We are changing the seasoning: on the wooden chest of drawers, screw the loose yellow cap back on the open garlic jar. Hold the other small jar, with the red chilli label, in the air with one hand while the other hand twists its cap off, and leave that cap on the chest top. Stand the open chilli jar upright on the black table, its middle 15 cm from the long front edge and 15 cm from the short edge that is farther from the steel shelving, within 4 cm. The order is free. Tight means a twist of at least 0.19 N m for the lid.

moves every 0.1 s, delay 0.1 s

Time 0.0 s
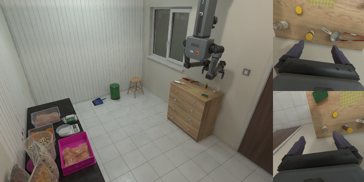C528 R799734788500600500449500586094e736702728 L780751860500600500449500586094e693701836

hold
B498496500
B492486500
B485474500
B479462500
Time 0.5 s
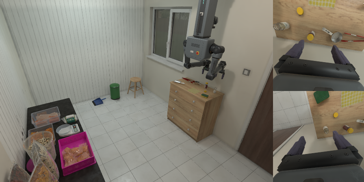C528 R799734782500600500449500586094e736702721 L780751853500600500449500586094e693701829

B474455501
B472451501
B473453501
B476458500
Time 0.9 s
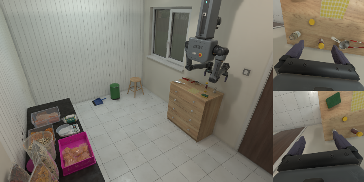C528 R800734757500600500449500586094e737702697 L780752829500600500449500586094e693701805

B481467500
B488478500
B495491500
hold
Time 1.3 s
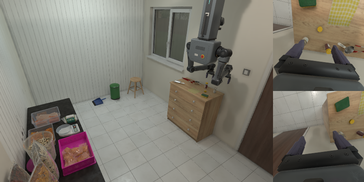C528 R800734744500600500449500586094e737702684 L781752816500600500449500586094e693701793

hold
hold
hold
hold
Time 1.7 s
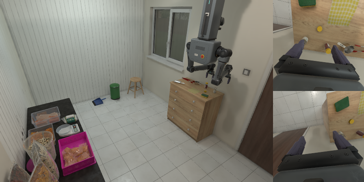C528 R800734746500600500449500586094e737702685 L781751817500600500449500586094e693701793

R501504509506483494500 L499498500500487500497
R501509518512466488500 L498497499500473500493
R500511522512459484500 L497496499500465500500
R501511525511456480497 L498495500500462500490
